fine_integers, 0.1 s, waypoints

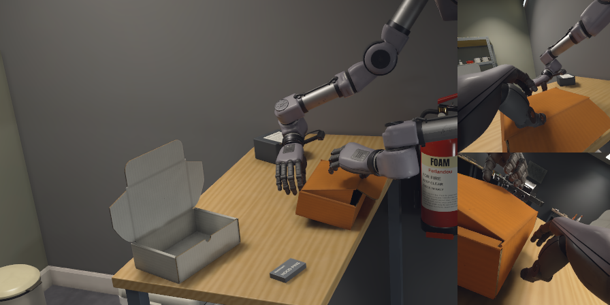R 446 15 896, -14 37 -92, 8 93 37, 61, tips 15 9 125, 24 85 125, 5 85 125, -14 85 122, -36 85 109. L 293 102 995, 25 -66 -71, -81 26 -53, 51, tips 16 -14 124, 23 -79 126, 5 -79 125, -14 -79 122, -35 -80 109. Base. Camera 173 1775 1665, 24 -91 -34, -97 -22 -11
44593,1517,89560,-724,-29356,-5653,6079,1503,894,12451,2394,8482,12531,500,8464,12529,-1417,8486,12165,-3602,8498,10942,29323,10224,99451,14403,-23800,11321,5066,1560,-1370,12449,2343,-7946,12555,500,-7925,12514,-1366,-7926,12205,-3502,-8017,10897,0,0,0

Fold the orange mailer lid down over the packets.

44229,767,94685,625,-29208,-5517,6086,1496,906,12452,2392,8549,12601,500,8481,12531,-1446,8500,12167,-3617,8492,10944,29291,10201,99418,14401,-23802,11321,5334,1536,-1077,12451,2363,-7970,12578,500,-7988,12445,-1361,-7981,12199,-3527,-8045,10899,-3,-11,-1
